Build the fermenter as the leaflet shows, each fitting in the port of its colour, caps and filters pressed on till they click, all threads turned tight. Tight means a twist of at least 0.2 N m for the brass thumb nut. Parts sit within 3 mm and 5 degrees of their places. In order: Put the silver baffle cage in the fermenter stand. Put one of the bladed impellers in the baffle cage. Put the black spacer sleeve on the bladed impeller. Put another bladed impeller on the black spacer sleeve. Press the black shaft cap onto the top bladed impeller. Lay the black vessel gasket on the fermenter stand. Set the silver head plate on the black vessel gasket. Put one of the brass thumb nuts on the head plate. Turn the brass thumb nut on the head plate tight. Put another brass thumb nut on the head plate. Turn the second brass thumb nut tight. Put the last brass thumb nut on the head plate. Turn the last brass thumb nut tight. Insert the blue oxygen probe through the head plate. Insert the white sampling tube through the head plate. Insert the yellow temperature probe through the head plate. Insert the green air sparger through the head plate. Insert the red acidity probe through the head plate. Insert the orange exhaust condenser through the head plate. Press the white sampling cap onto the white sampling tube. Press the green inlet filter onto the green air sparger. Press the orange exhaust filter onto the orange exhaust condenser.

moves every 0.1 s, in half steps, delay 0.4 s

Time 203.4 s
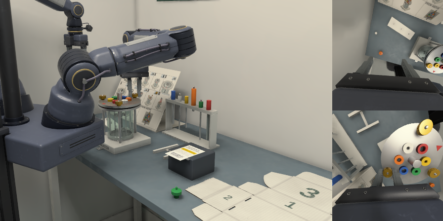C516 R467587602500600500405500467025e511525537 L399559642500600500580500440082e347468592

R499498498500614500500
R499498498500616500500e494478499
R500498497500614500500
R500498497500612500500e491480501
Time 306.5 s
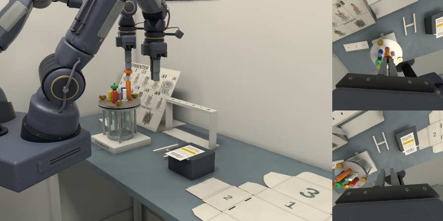C516 R490559548500600500537500407014e475474476 L462557591500600500525500403004e388486568

L494498502
R494498499
L494498502
hold
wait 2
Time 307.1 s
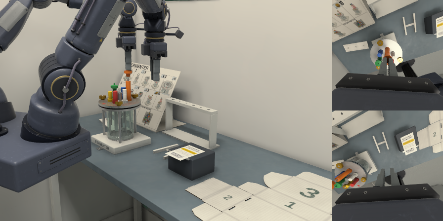C516 R490559548500600500537500407014e475474476 L462557592500600500524500403004e388486568

L499500498
L499502498
L499506498
L497508500
L497508500
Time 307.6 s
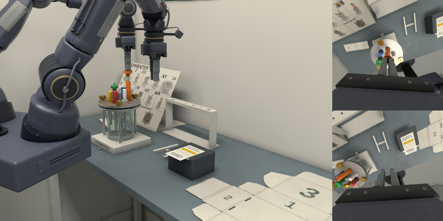C516 R489559548500600500537500407014e475474476 L462557592500600500524500403004e388486568

L497508500
L496508498
L496508498
L497508500
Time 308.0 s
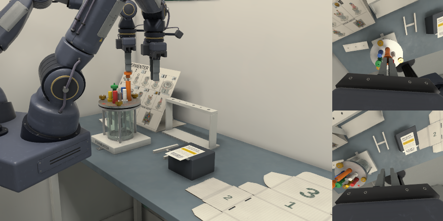C516 R489559548500600500537500407014e475474476 L462559592500600500524500403004e388486568

L497510500
L497510500
L496510498
L497514500
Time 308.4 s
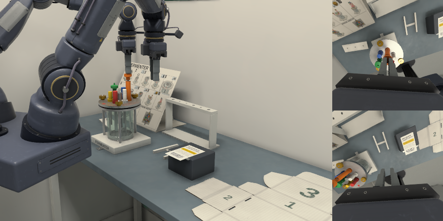C516 R489559548500600500537500407014e475474476 L462561592500600500524500403004e388486568

R498500501 L497518500
L497522500
L496526498
L496528498
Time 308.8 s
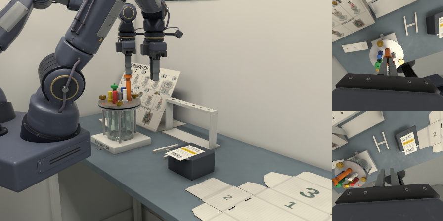C516 R489559548500600500537500407014e475474476 L462562592500600500524500403004e388486568

hold
hold
L498500501500500500500
hold
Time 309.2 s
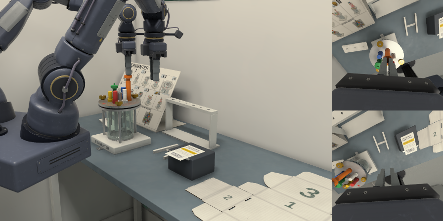C516 R489559548500600500537500407014e475474476 L462562592501600500525500403004e388487568

hold
L498500497
L496498498
hold
hold
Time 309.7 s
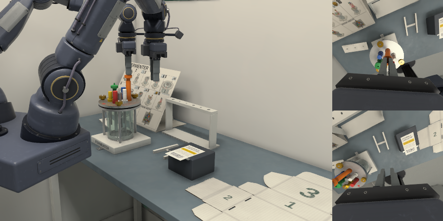C516 R490560548500600500537500407014e475474476 L462562592501600500525500403004e388487568

L497498500
hold
L497498500500500500510
hold
hold
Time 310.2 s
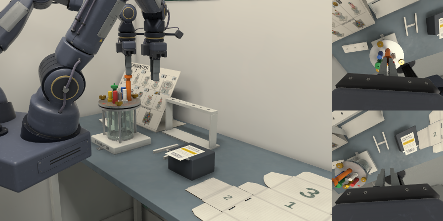C516 R490559548500600500537500407014e475474476 L462562592501600500525500403004e388486568

hold
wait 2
L496494498
L495484496498500501500
L491468494498500501505
